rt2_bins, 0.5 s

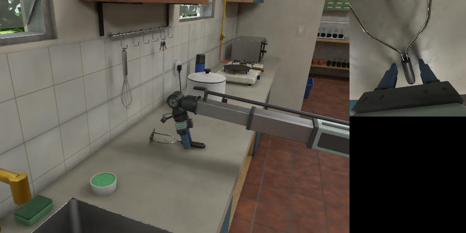R 659 -595 18, -25 15 -96, -53 -85 0, 56. Camera 1168 438 627, -36 -85 -38, -93 38 3

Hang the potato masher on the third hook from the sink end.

0 128 128 128 128 128 128 211
